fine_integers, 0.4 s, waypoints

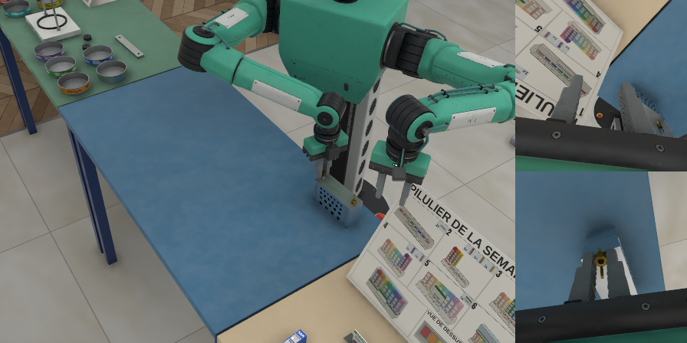R 431 139 96, 0 0 -100, -83 56 0, 12. L 632 377 297, 0 -1 -100, 6 -100 1, 41. Camera 1559 564 1187, -64 -36 -68, -50 87 1
43141,13874,9637,-14651,27766,6,1238,63243,37693,29686,31345,968,-31,4083

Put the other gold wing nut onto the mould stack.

43378,14354,10165,-14643,27756,25,0,63317,37764,29623,31339,970,-41,4083
